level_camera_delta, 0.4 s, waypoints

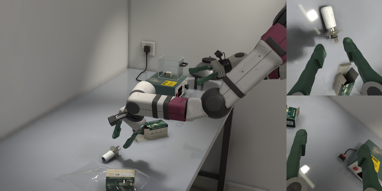R 242 467 1560, -94 32 -14, -19 -14 97, 100. L -57 577 1153, -32 90 30, -75 -43 50, 36. Camera 650, 1 34 94, 100 -3 0

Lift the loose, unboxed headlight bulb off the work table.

R500500500 L487544516499500500500
